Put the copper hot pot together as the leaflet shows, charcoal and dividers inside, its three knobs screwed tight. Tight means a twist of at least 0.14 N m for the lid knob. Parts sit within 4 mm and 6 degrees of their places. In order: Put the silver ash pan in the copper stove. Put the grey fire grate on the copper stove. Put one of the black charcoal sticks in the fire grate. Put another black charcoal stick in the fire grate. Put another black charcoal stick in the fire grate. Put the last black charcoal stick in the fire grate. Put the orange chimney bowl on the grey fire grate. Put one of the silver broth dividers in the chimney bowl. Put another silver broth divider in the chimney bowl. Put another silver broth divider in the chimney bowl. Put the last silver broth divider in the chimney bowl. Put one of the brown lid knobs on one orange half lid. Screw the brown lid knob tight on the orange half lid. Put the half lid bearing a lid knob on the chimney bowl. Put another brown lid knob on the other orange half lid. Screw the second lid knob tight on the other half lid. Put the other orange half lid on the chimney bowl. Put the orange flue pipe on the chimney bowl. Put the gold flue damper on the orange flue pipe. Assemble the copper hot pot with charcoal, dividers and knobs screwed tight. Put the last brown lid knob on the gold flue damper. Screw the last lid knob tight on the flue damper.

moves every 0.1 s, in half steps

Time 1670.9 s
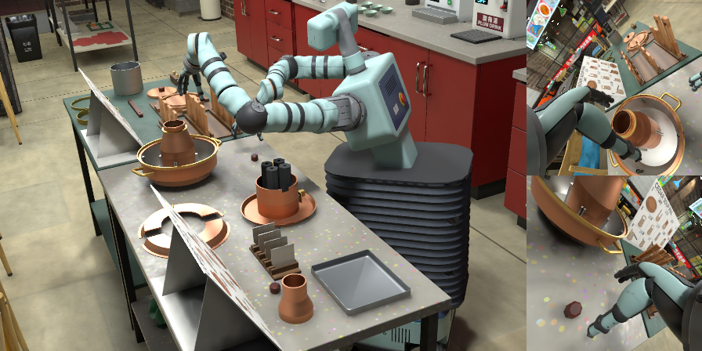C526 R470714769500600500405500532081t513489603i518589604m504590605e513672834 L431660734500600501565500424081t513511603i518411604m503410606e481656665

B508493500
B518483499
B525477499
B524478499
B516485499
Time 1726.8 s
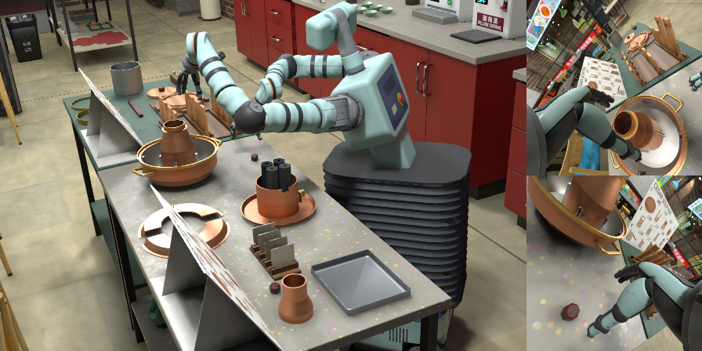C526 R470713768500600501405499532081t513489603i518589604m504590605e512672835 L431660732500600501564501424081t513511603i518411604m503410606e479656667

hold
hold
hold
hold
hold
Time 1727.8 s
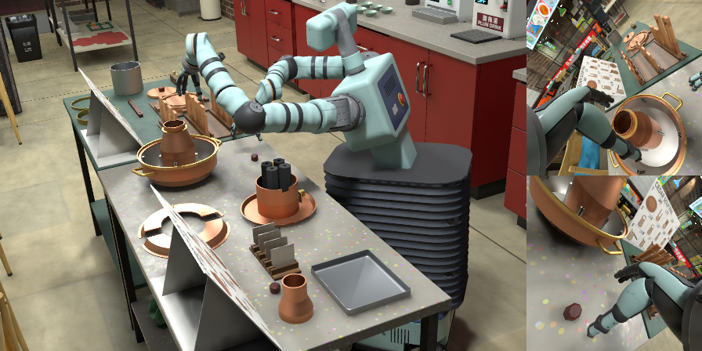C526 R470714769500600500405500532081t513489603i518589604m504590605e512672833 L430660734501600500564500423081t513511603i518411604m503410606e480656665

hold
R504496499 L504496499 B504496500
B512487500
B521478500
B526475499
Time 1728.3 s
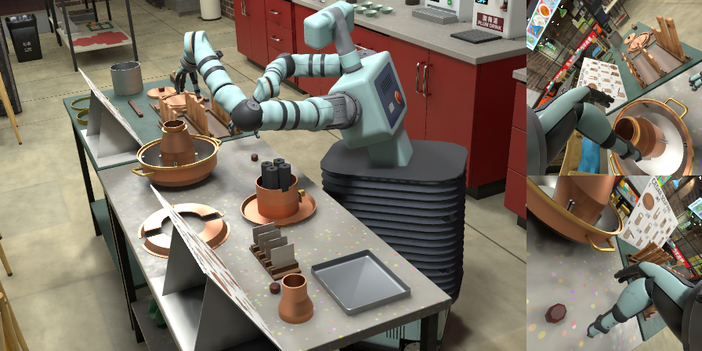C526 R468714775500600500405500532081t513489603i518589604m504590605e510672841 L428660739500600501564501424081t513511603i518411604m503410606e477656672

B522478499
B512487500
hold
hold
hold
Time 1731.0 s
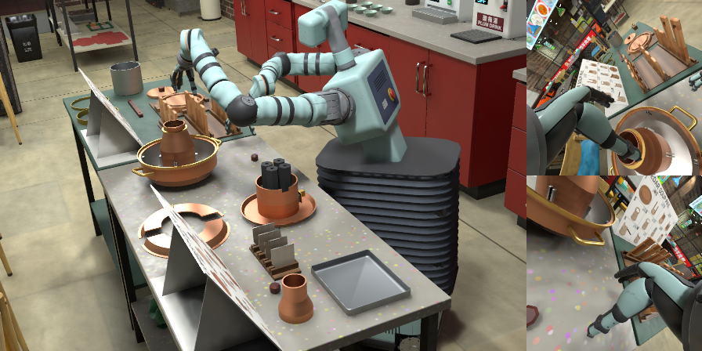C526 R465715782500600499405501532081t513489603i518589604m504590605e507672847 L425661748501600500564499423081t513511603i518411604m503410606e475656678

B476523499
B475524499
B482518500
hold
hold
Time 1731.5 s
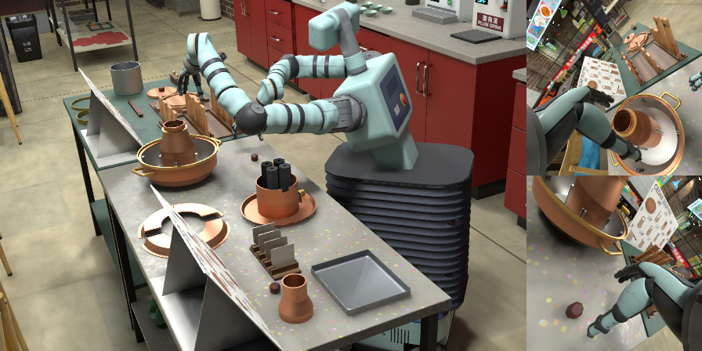C526 R470714769500600500405500533081t513489603i518589604m504590605e513672834 L431660734500600501564500423081t513511603i518411604m503410606e480656666

hold
hold
hold
hold
hold
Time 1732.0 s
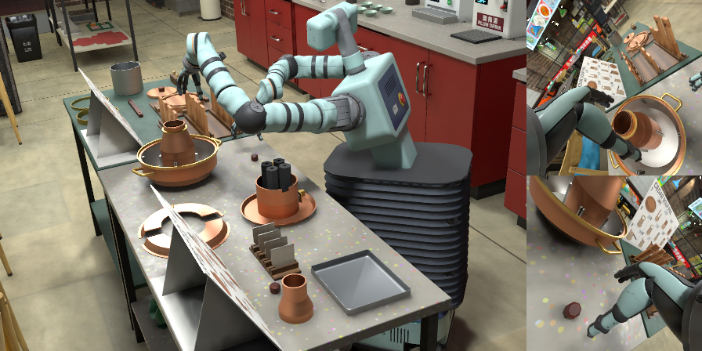C526 R470714769500600500405500532081t513489603i518589604m504590605e512672834 L431660734500600501564500423081t513511603i518411604m503410606e480656666

hold
hold
hold
hold
hold
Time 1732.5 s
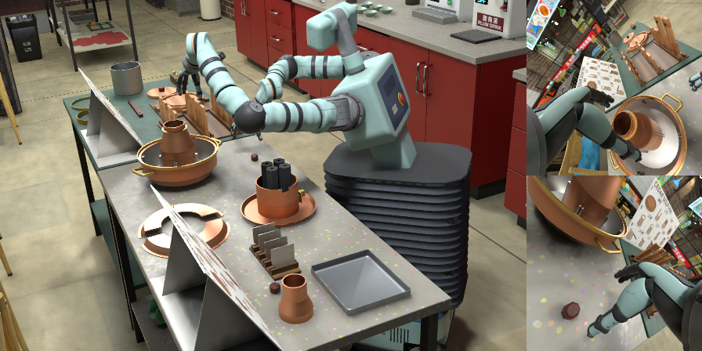C526 R470714770500600500405500533081t513489603i518589604m504590605e512672834 L430660735501600501564500423081t513511603i518411604m503410606e480656666

hold
B504497500
B514489501
B523480501
B527477501
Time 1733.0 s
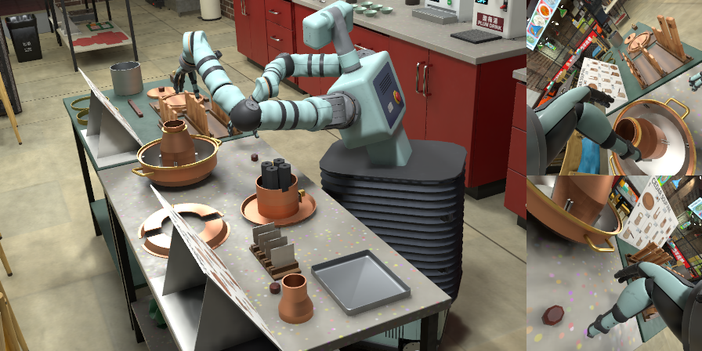C526 R467714775500600500405500532081t513489603i518589604m504590605e509672841 L427660740500600501564501423081t513511603i518411604m503410606e476656673

B522481501
B511491500
hold
hold
hold
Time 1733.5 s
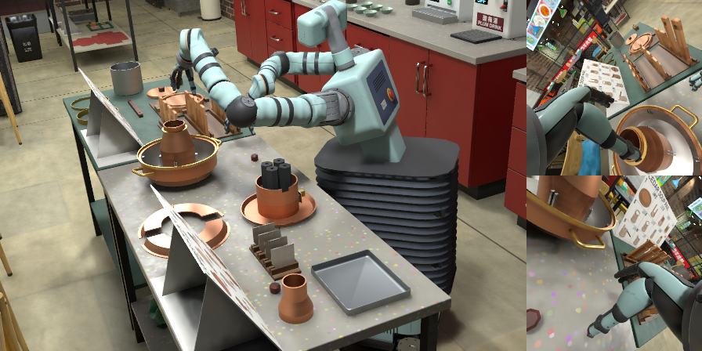C526 R464713781500600500405500532081t513489603i518589604m504590605e505672847 L425660746500600501564501424081t513511603i518411604m503410606e474656678

hold
hold
hold
hold
hold
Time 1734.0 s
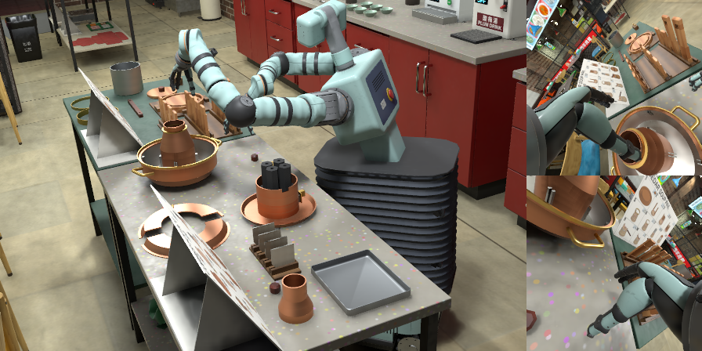C526 R463714783500600500405500532081t513489603i518589604m504590605e505672847 L424660748500600501564500424081t513511603i518411604m503410606e473656679

hold
hold
hold
hold
hold
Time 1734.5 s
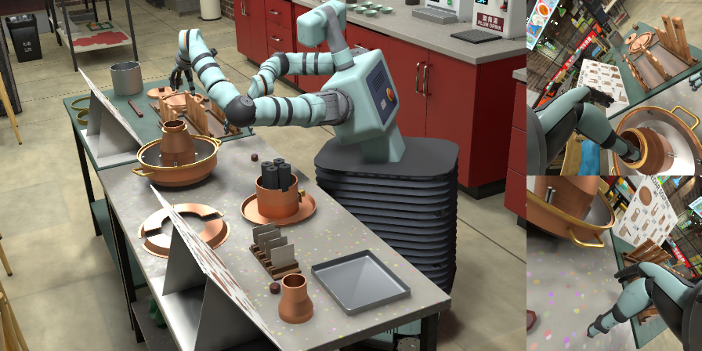C526 R463714783500600500405500532081t513489603i518589604m504590605e505672847 L424660748501600501564500424081t513511603i518411604m503410606e473656679

hold
hold
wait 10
B494506500
B483515500
B475522500
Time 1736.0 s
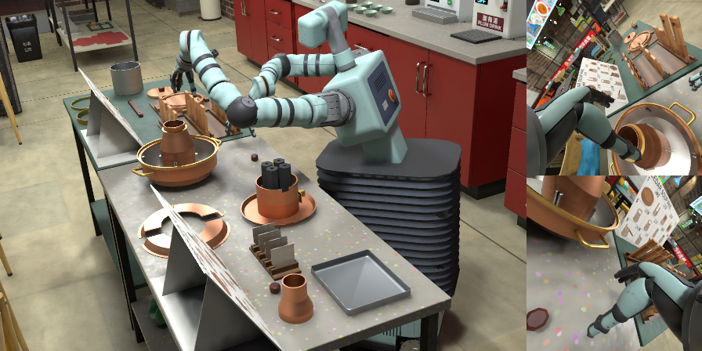C526 R465715778500600499405501532081t513489603i518589604m504590605e507672843 L426661743501600500564499423081t513511603i518411604m503410606e475656675

B474524501
B480518501
hold
hold
hold
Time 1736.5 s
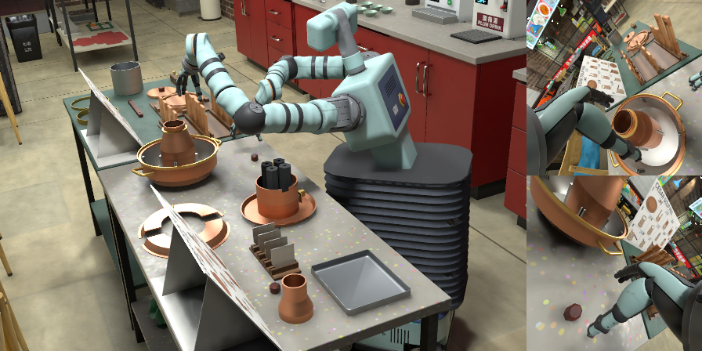C526 R469715770500600500405501532081t513489603i518589604m504590605e512673834 L430661735501600500564499424081t513511603i518411604m503410606e479656666

hold
hold
hold
hold
hold
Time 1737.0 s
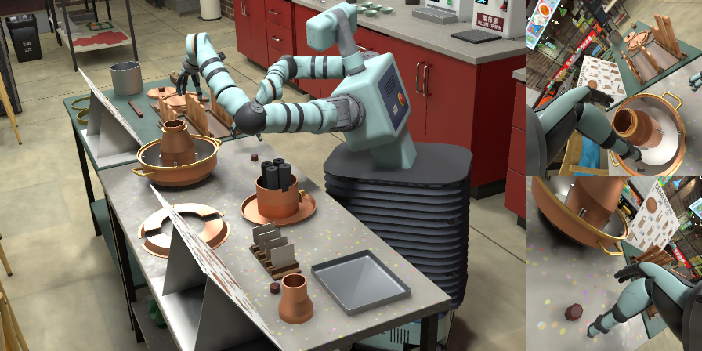C526 R470714768500600500405500532081t513489603i518589604m504590605e512672833 L430660733501600501565500424081t513511603i518411604m503410606e480656665

hold
hold
hold
hold
hold
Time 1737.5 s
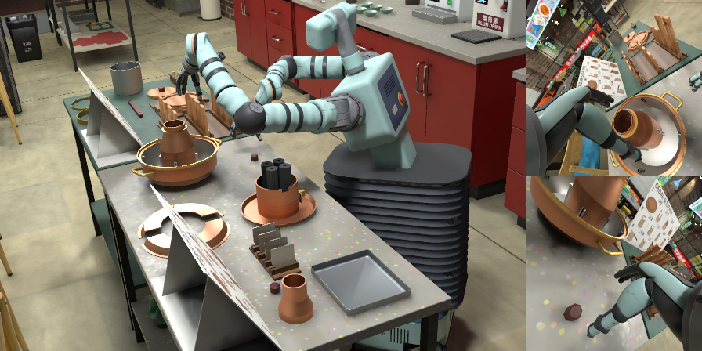C526 R470714769500600500405500532081t513489603i518589604m504590605e512672833 L430660733500600501565500424081t513511603i518411604m503410606e480656665

hold
B506494500
B516484501
B524477501
B525476500
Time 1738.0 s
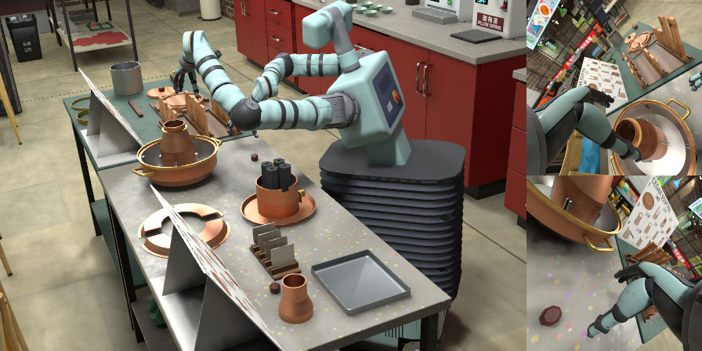C526 R466714776500600500405500532081t513489603i518589604m504590605e508673842 L427660741500600501565500424081t513511603i518411604m503410606e476656673

B519482500
B509492501
hold
hold
hold
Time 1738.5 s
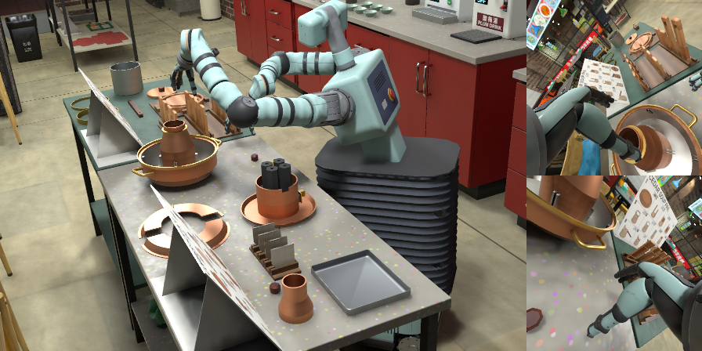C526 R464714781500600500405500532081t513489603i518589604m504590605e505672847 L425660746500600501565501424081t513511603i518411604m503410606e474656678

hold
hold
hold
hold
hold
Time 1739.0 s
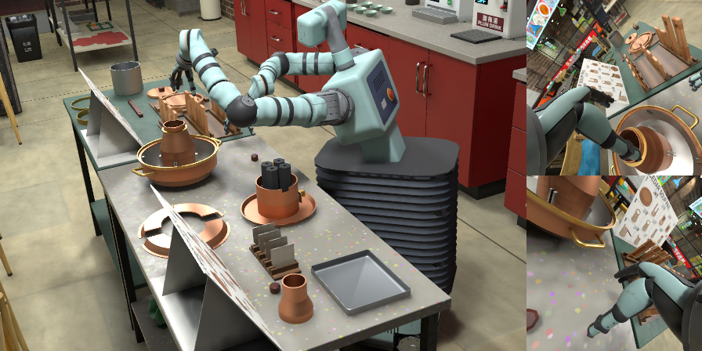C526 R463714782500600500405500532081t513489603i518589604m504590605e505672847 L424660747500600501565500424081t513511603i518411604m503410606e474656679

hold
hold
hold
hold
hold
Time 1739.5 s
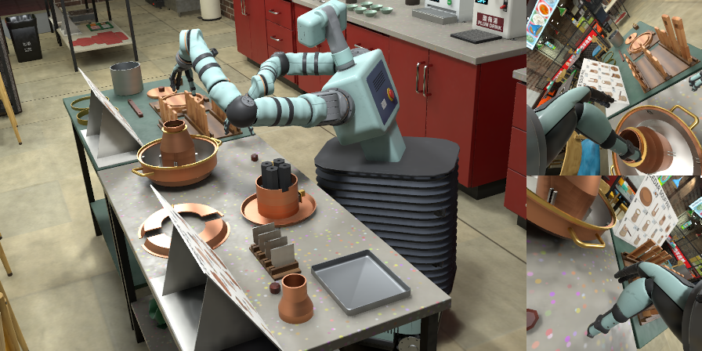C526 R463714782500600500405500532081t513489603i518589604m504590605e505672847 L424660747501600501565500424081t513511603i518411604m503410606e474656679

hold
hold
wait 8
B497502500
B489510499
B479519498
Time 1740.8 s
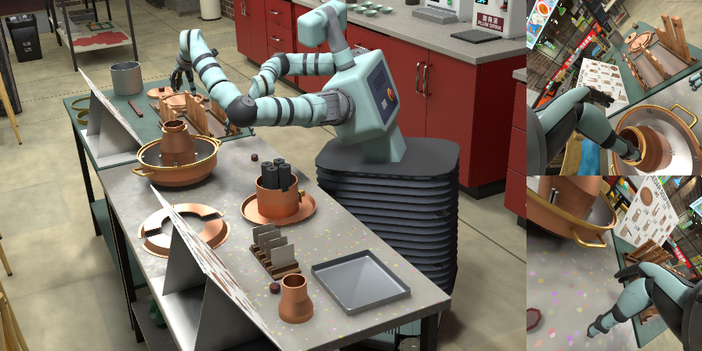C526 R464715781500600499405501532081t513489603i518589604m504590605e507672845 L425661746501600500565499424081t513511603i518411604m503410606e475656676

B473523498
B476520499
B486512499
hold
hold
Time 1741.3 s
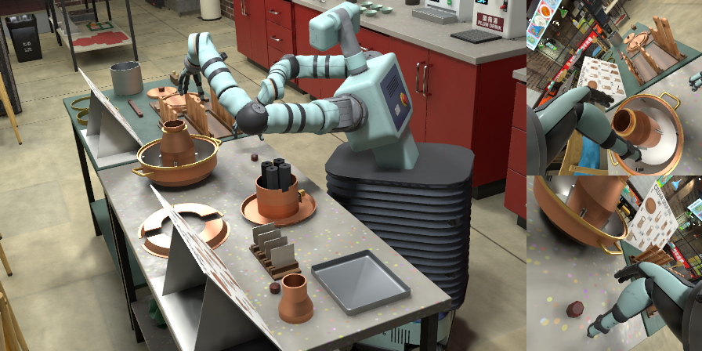C526 R471714769500600500405500532081t513489603i518589604m504590605e513673834 L431660733500600501564500423081t513511603i518411604m503410606e480656666

hold
hold
hold
hold
hold
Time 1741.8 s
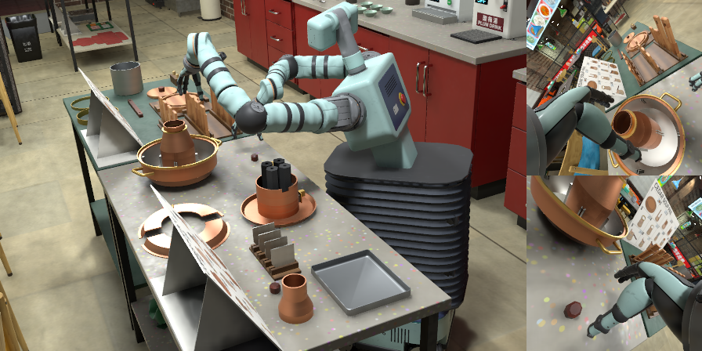C526 R471714769500600500405500532081t513489603i518589604m504590605e513672834 L431660734500600501564500423081t513511603i518411604m503410606e480656666

hold
hold
hold
hold
hold
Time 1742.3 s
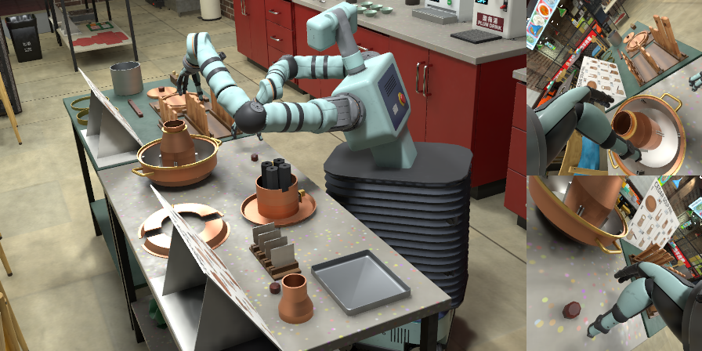C526 R470714769500600500405500532081t513489603i518589604m504590605e513672834 L431660734500600501564500423081t513511603i518411604m503410606e480656666

B501499500
B509491500
B519481500
B524476500
B522478500
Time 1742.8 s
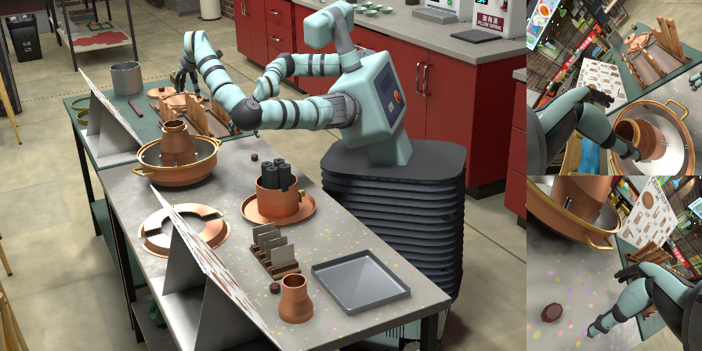C526 R466714779500600500405500532081t513489603i518589604m504590605e509673844 L427660744501600500564500423081t513511603i518411604m503410606e476656676

B513487500
hold
hold
hold
hold
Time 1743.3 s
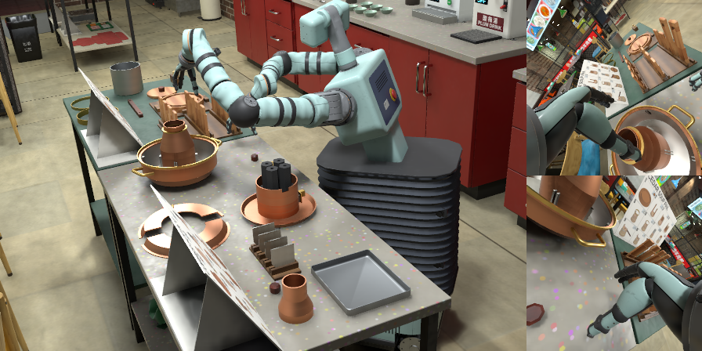C526 R465714782500600500405500532081t513489603i518589604m504590605e507672847 L426660746500600501564501424081t513511603i518411604m503410606e475656679

hold
hold
hold
hold
hold
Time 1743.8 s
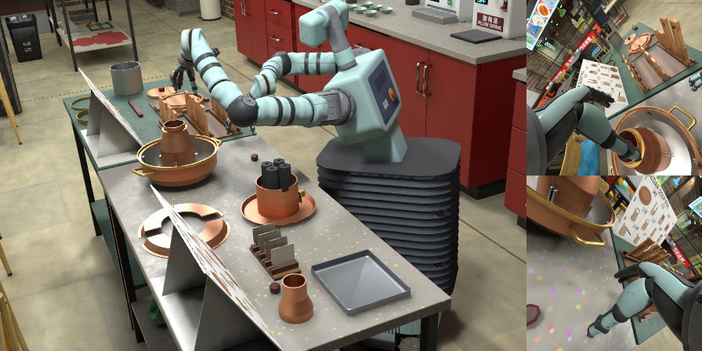C526 R465714783500600500405500532081t513489603i518589604m504590605e507672847 L425660748501600501564500423081t513511603i518411604m503410606e475656679

hold
hold
hold
hold
hold
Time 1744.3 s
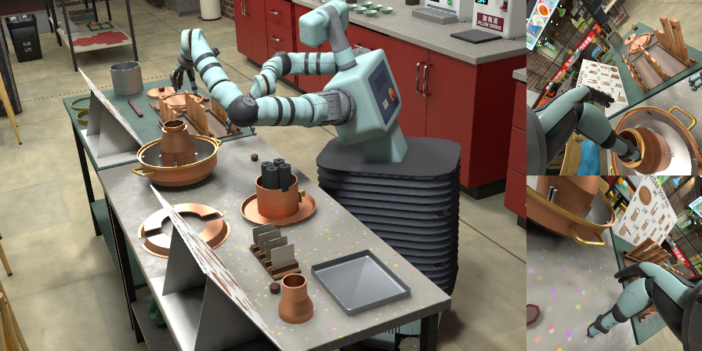C526 R465714783500600500405500532081t513489603i518589604m504590605e507672847 L425660748501600501564500423081t513511603i518411604m503410606e475656679

hold
hold
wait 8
B496505500
B487514501
B479523501
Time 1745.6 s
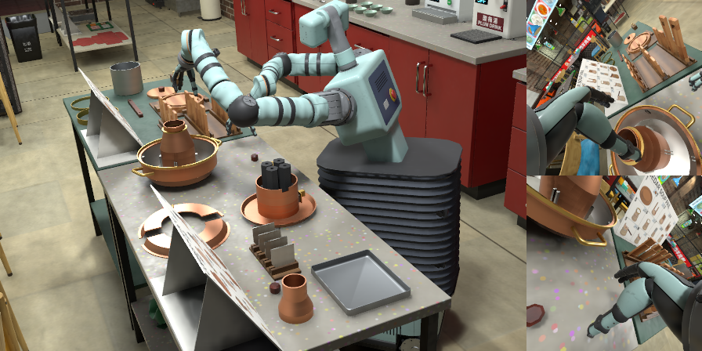C526 R465715780500600499405501532081t513489603i518589604m504590605e508672844 L426661746501600500564499424081t513511603i518411604m503410606e476656675

B477525501
B482520501
B491510501
hold
hold
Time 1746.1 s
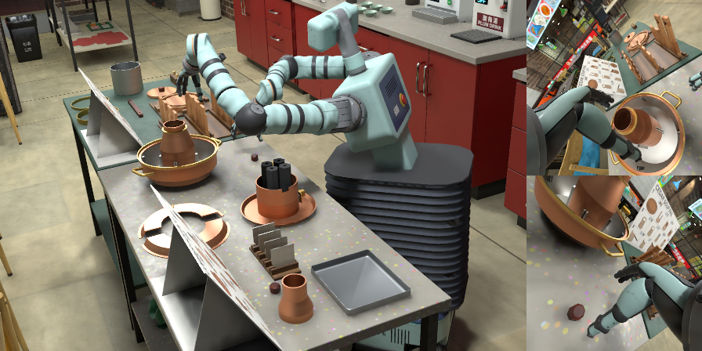C526 R470714767500600501405500532081t513489603i518589604m504590605e512673834 L431660732500600501565501424081t513511603i518411604m503410606e480656665

hold
hold
hold
hold
hold
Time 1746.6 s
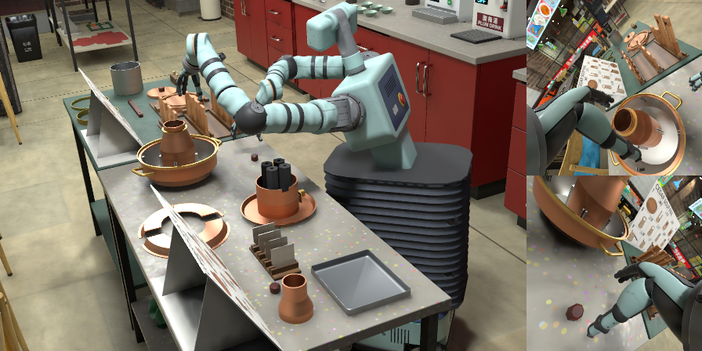C526 R470714768500600500405500532081t513489603i518589604m504590605e512672833 L431660733500600501565500424081t513511603i518411604m503410606e480656665

hold
hold
hold
hold
hold
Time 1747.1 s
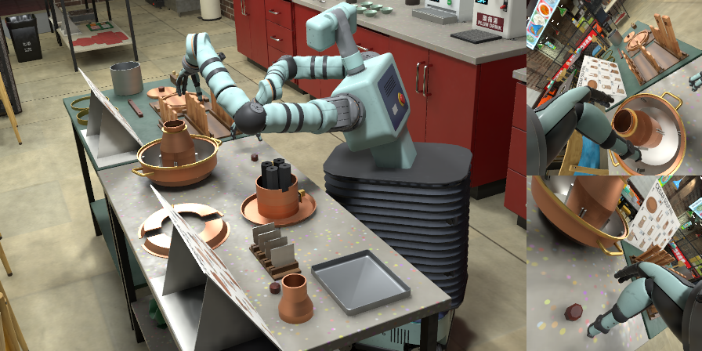C526 R470714768500600500405500532081t513489603i518589604m504590605e512672833 L430660733500600501565500424081t513511603i518411604m503410606e480656665

B501499500
B507494500
B518485500
B527479501
B527478501
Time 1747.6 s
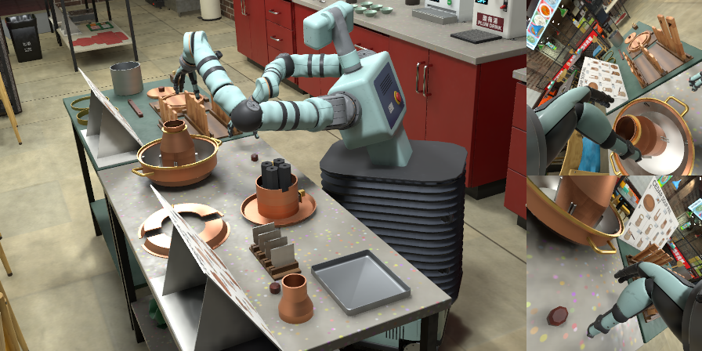C526 R466714776500600500405500532081t513489603i518589604m504590605e508673842 L426660741500600501565500424081t513511603i518411604m503410606e475656673

B519484500
B508493500
hold
hold
hold
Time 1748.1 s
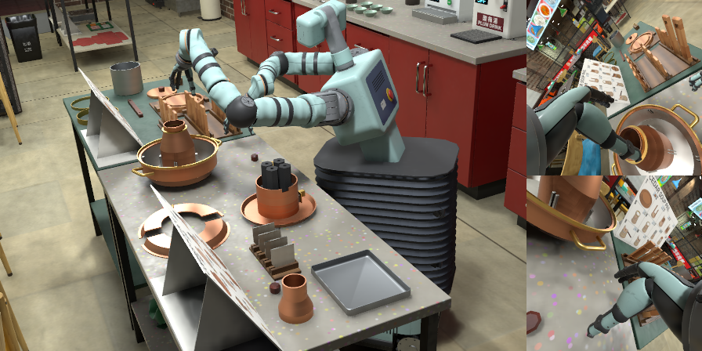C526 R463713781500600500405500532081t513489603i518589604m504590605e504672847 L424659745500600501565501424081t513511603i518411604m503410606e473656678

hold
hold
hold
hold
hold
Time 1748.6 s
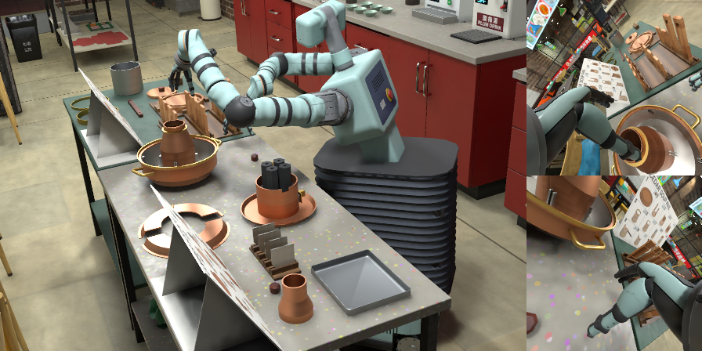C526 R462714782500600500405500532081t513489603i518589604m504590605e504672847 L423660747500600501565500424081t513511603i518411604m503410606e473656678

hold
hold
hold
hold
hold
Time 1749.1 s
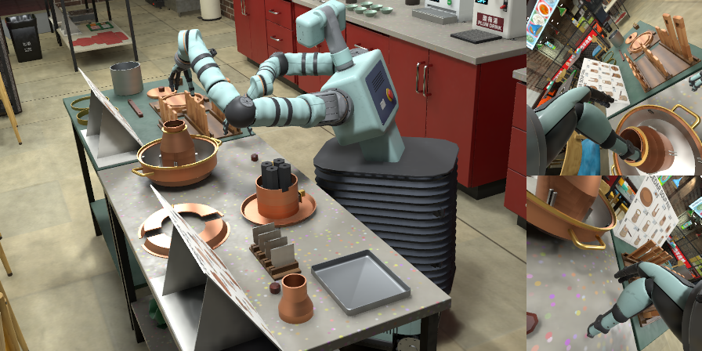C526 R462714782500600500405500532081t513489603i518589604m504590605e504672847 L423660747501600501565500424081t513511603i518411604m503410606e473656678

hold
hold
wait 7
B499501500
B491507499
B480516499
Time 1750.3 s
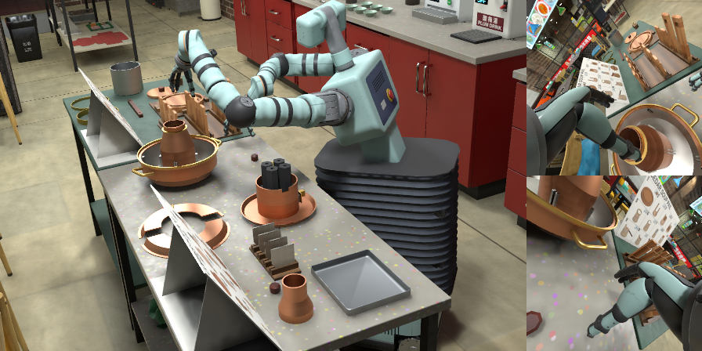C526 R463715780501600499405501532081t513489603i518589604m504590605e506672845 L424661745501600500565499424081t513511603i518411604m503410606e474656676

B473522498
B473521498
B481515499
hold
hold
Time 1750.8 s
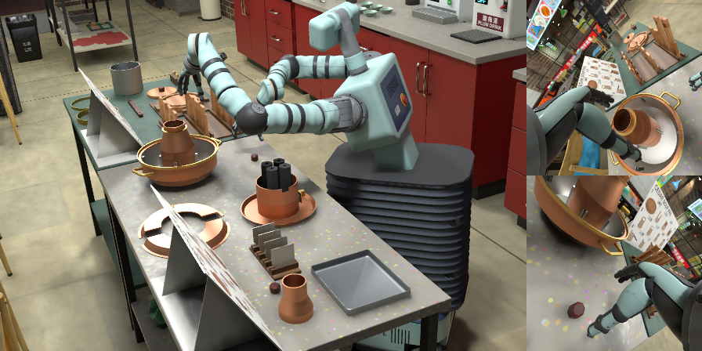C526 R470714768500600500405500532081t513489603i518589604m504590605e513672834 L431660733500600501564500423081t513511603i518411604m503410606e480656665

hold
hold
hold
hold
hold
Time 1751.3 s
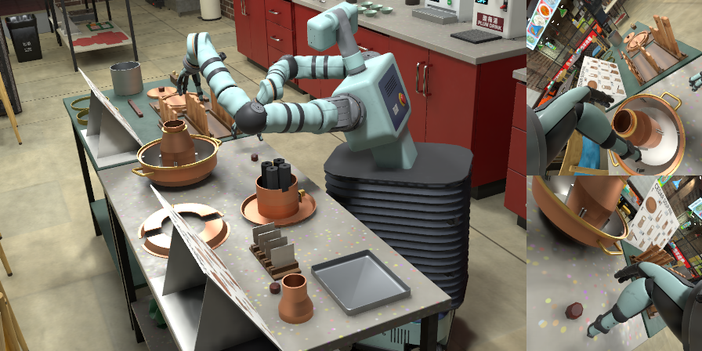C526 R470714768500600500405500532081t513489603i518589604m504590605e512672833 L431660733500600501564500424081t513511603i518411604m503410606e480656665

hold
hold
hold
hold
hold
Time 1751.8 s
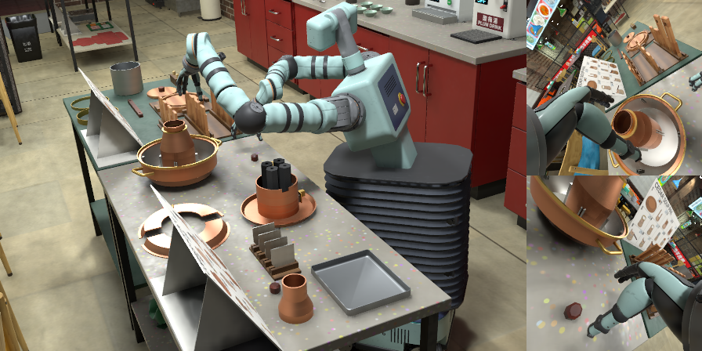C526 R470714769500600500405500532081t513489603i518589604m504590605e512672833 L431660734500600501564500423081t513511603i518411604m503410606e480656665

hold
B504496500
B513487501
B522478502
B526475501
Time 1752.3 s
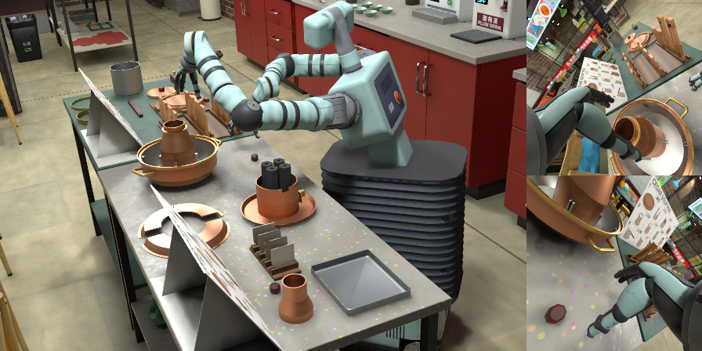C526 R466714777500600500405500532081t513489603i518589604m504590605e510672841 L427660742501600501565500424081t513511603i518411604m503410606e477656672

B522479501
B512488501
hold
hold
hold
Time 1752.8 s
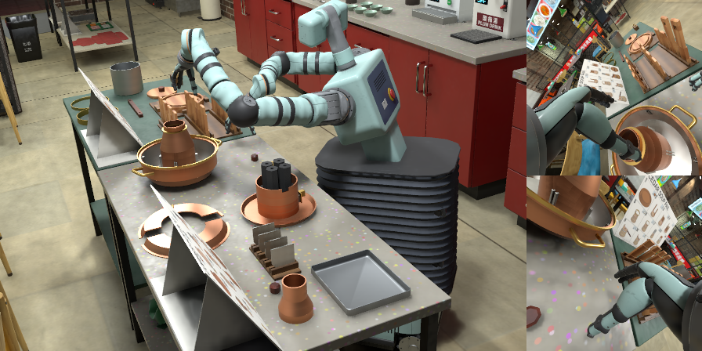C526 R464714782500600500405500532081t513489603i518589604m504590605e506672848 L425660746500600501565501424081t513511603i518411604m503410606e475656679

hold
hold
hold
hold
hold
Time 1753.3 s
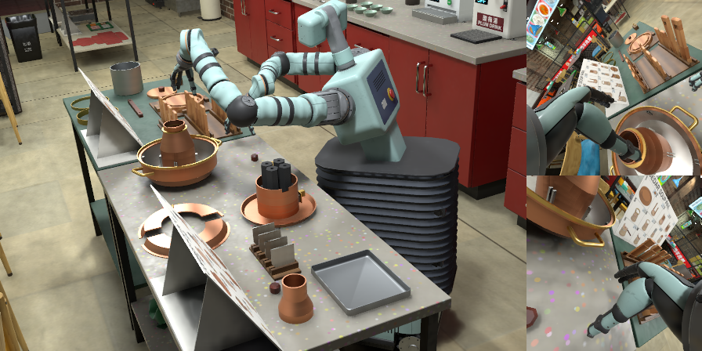C526 R464714783500600500405500532081t513489603i518589604m504590605e506672848 L425660748501600501565500424081t513511603i518411604m503410606e474656679

hold
hold
hold
hold
hold
hold
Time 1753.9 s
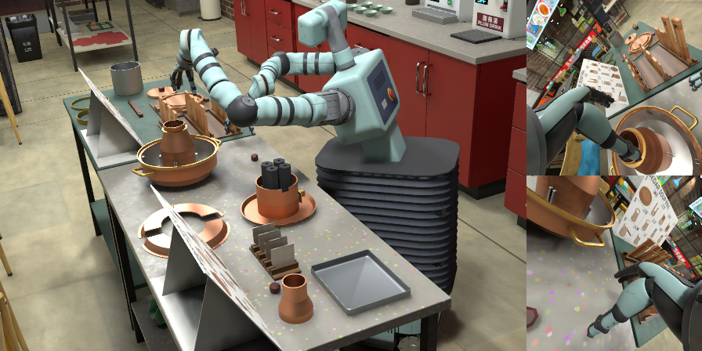C526 R464714783500600500405500532081t513489603i518589604m504590605e506672848 L425660748501600501565500424081t513511603i518411604m503410606e474656679

hold
hold
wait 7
B496504500
B487513499
B478521498
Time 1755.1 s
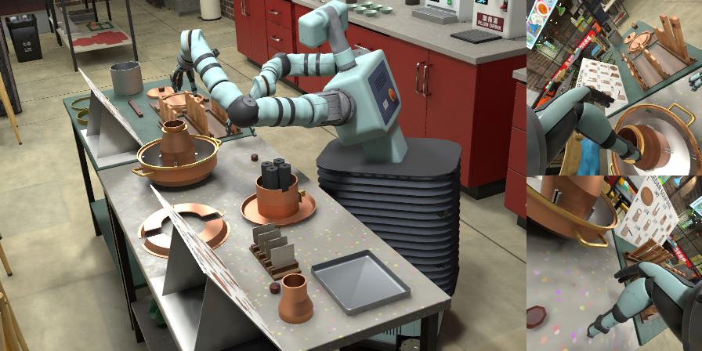C526 R465715779500600499405501532081t513489603i518589604m504590605e507672844 L426661745501600500565499424081t513511603i518411604m503410606e476656676

B475524499
B479520500
B489511500
hold
hold
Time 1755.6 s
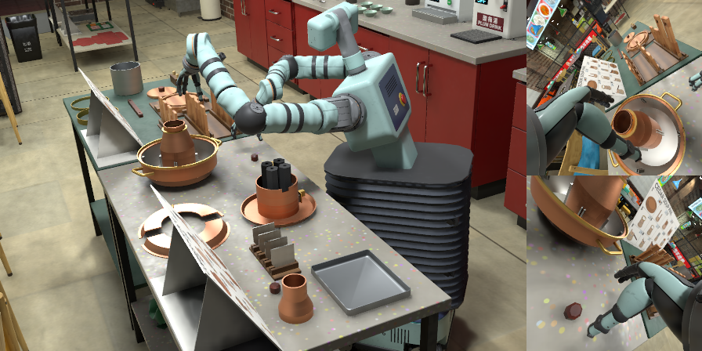C526 R470714769500600500405500532081t513489603i518589604m504590605e512673834 L431660733501600501565500424081t513511603i518411604m503410606e480656666

hold
hold
hold
hold
hold
